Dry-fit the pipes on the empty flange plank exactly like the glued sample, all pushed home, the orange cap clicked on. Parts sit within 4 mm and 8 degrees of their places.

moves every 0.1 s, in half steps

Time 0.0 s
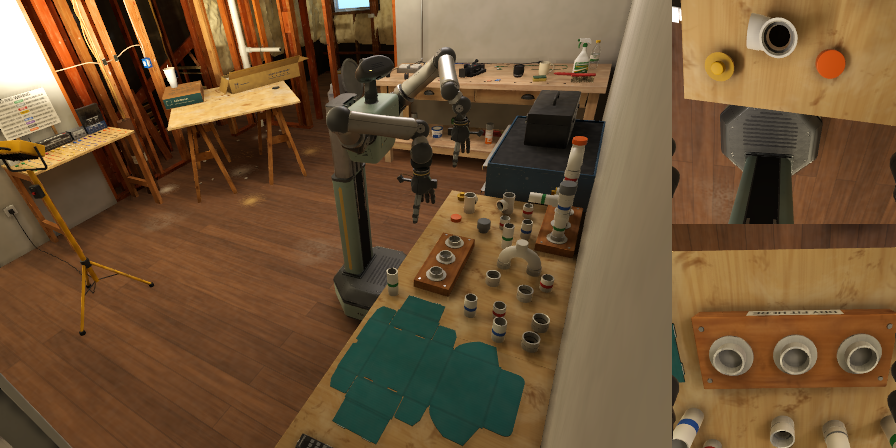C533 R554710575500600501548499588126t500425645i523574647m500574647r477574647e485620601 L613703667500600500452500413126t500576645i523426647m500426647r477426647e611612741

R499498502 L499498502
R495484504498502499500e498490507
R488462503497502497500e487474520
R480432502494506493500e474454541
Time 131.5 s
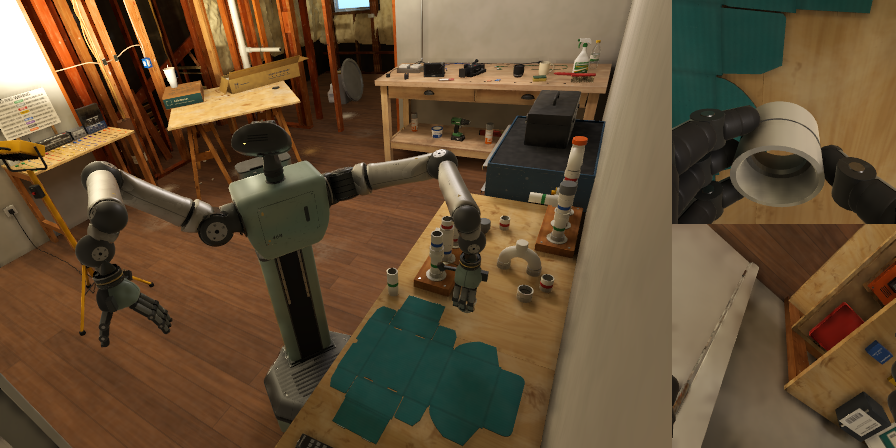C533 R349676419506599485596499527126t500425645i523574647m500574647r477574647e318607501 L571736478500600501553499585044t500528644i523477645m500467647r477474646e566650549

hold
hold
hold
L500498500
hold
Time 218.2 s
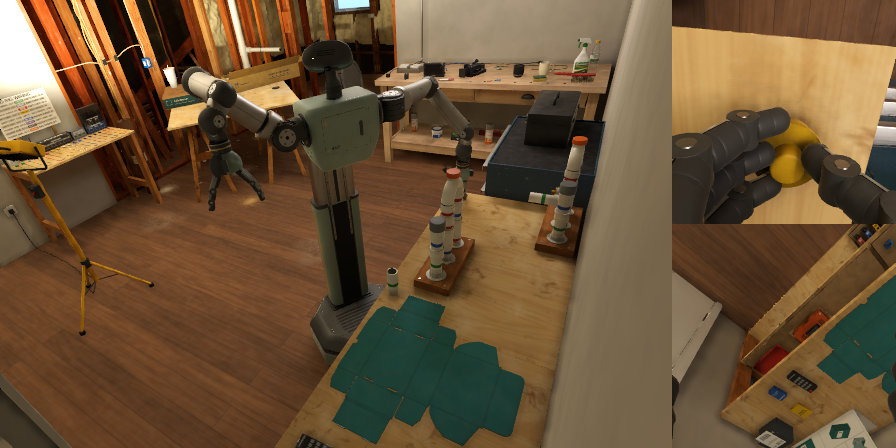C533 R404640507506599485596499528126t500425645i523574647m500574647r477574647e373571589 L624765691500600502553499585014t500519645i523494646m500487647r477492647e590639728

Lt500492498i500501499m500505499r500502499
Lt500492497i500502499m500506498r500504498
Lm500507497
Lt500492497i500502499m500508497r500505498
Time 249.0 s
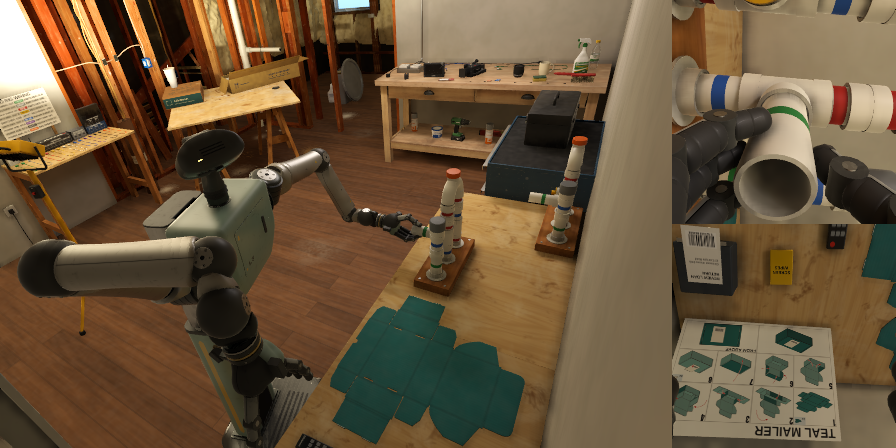C533 R450660351515599495538499592126t500425645i523574647m500574647r477574647e367591378 L551737582586504450504400498035t500524644i523484645m500471647r477482645e457668625

L503498503
Li500506498m500525492r500505499
hold
hold
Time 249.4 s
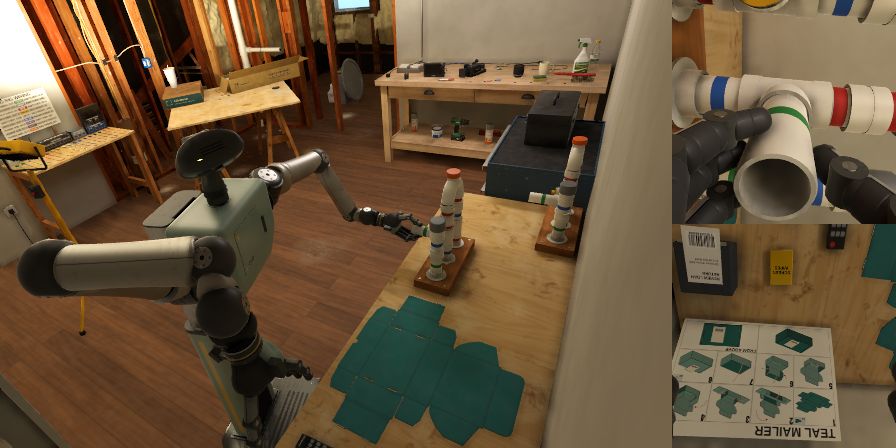C533 R450660351515599495538499592126t500425645i523574647m500574647r477574647e367591378 L552737582585504448504400498035t500524644i523484645m500471647r477482645e456669625

L501498498
L503498495t500484495i500504499m500518495r500504499
Lt500494499i500501500m500507499r500501500
Lt500501500i500499500m500499500r500499500
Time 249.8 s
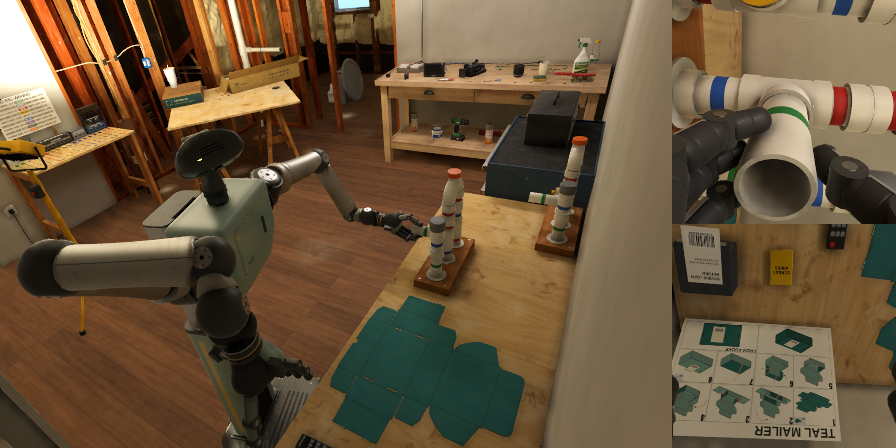C533 R450660351516599495538499592126t500425645i523574647m500574647r477574647e367591378 L552737582586504448504400498036t500525644i523483645m500471647r477482645e456669625

hold
Li500499500m500499500r500499500
Lt500500499i500499500m500499500r500499500
Lt500502500i500496500m500497500r500496500
Lt500507500i500489500m500493499r500489500
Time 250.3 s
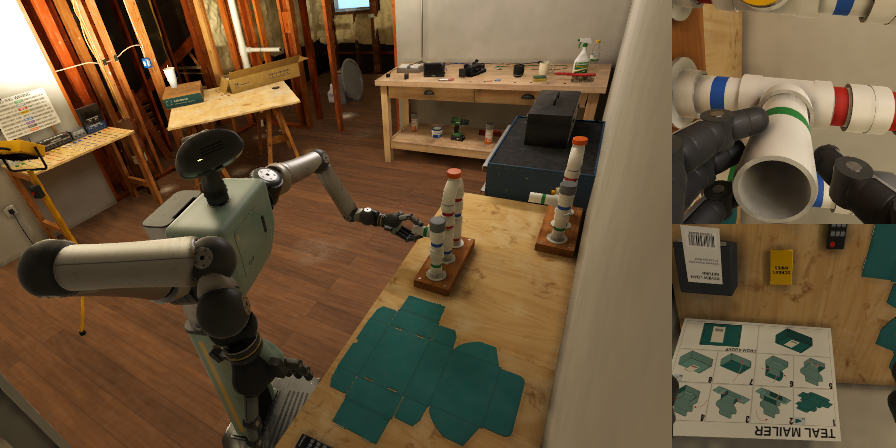C533 R450660351515599495538499592126t500425645i523574647m500574647r477574647e367591378 L552737582586504448504400498041t500527644i523481645m500468647r477480646e456669625

Lt500512500i500481501m500491499r500482500
Lt500513501i500481502m500490500r500483501
Lt500513501i500484501m500489500r500486501
Lt500510501m500492500r500491501
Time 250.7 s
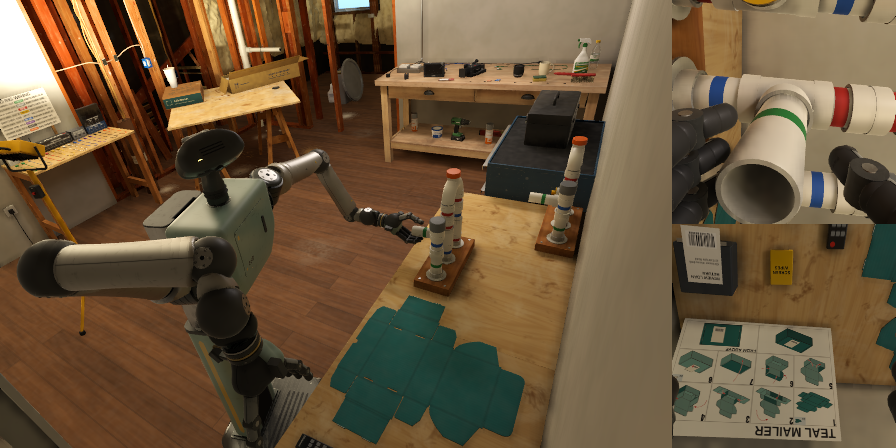C533 R450660351515599495538499592126t500425645i523574647m500574647r477574647e367591378 L552737582586504448504400498064t500539645i523462647m500457647r477462646e457669625

Li500495500m500496500
L498498501t500504500m500500499r500497500
Lm500502500
Li500499500m500503500
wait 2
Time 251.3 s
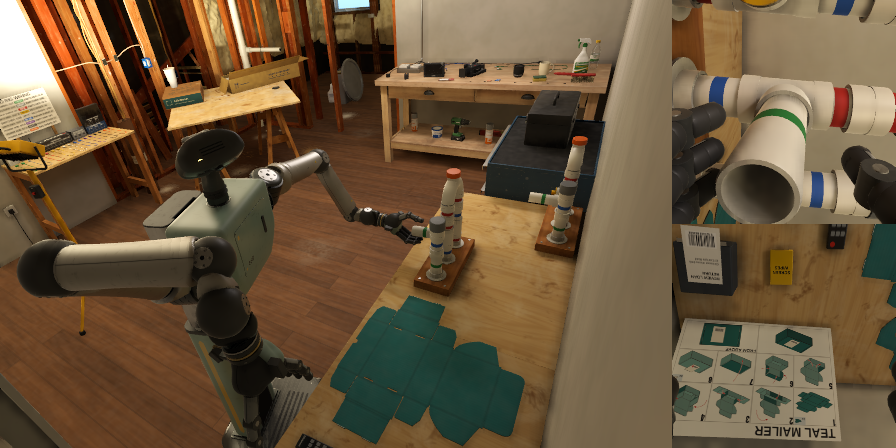C533 R450660351515599495538499592126t500425645i523574647m500574647r477574647e367591378 L552737582586504448504400498071t500545645i523457647m500456647r477457647e457669625

hold
hold
L496498501
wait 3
L475496513e475498513
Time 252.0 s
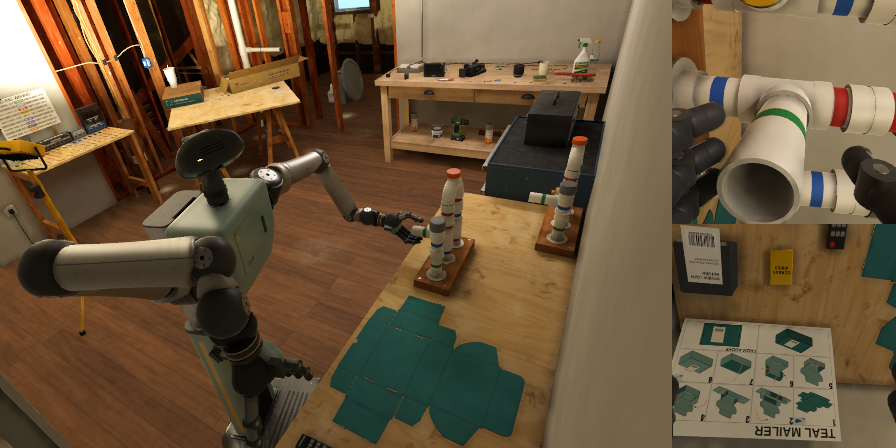C533 R450660351515599495538499592126t500425645i523574647m500574647r477574647e367591378 L552737582586504448504400498071t500545645i523457647m500456647r477457647e456669625

L450494529e457494523
L421486550e442476531
L406468558e435458533
L415436553
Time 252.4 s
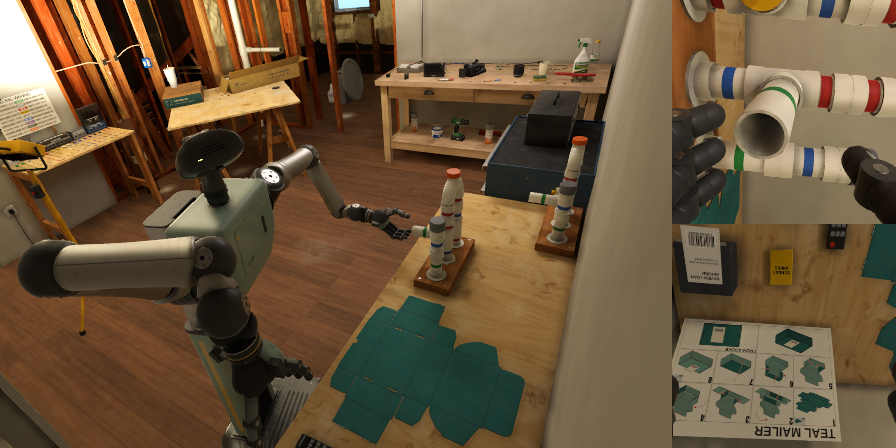C533 R450660351516599495538499592126t500425645i523574647m500574647r477574647e366591378 L537734591586504449504400498071t500545645i523457647m500456647r477457647e444664631

L434408540
L457414525
L473436516
L487468506
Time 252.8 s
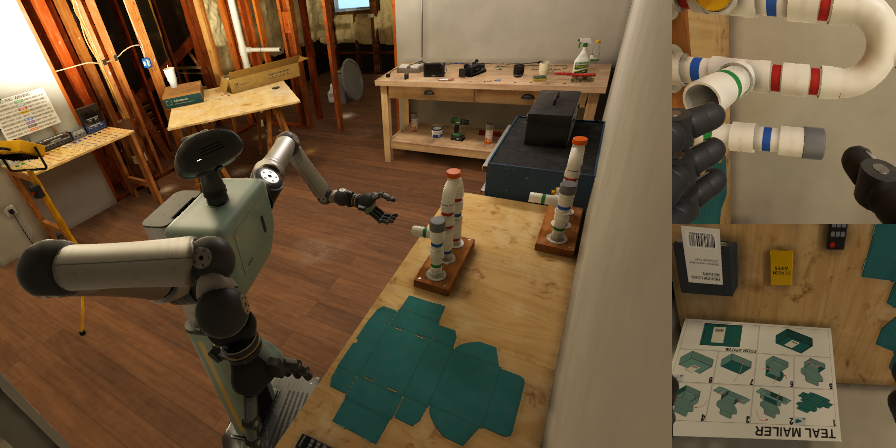C533 R450660351516599495538499592126t500425645i523574647m500574647r477574647e367591378 L527717597586504449504400498071t500545645i523457647m500456647r477457647e427650636

hold
L498498501
hold
hold
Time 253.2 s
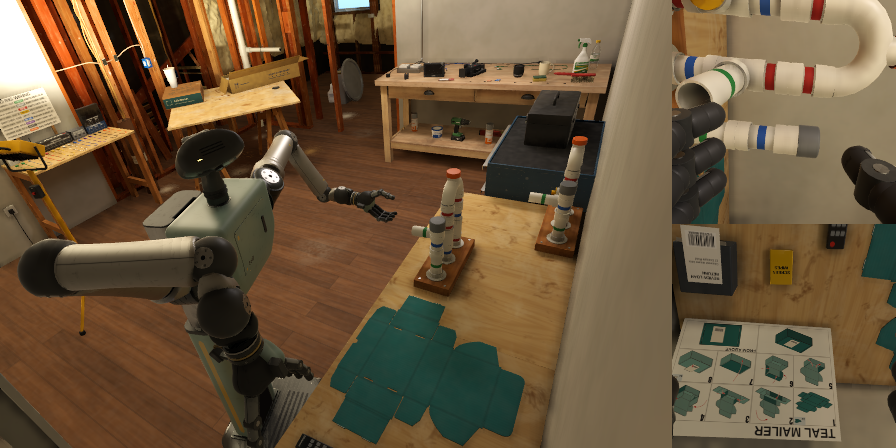C533 R450660351515599495538499592126t500425645i523574647m500574647r477574647e367591378 L527716597586504448503400498071t500545645i523457647m500456647r477457647e426649636

hold
hold
hold
hold
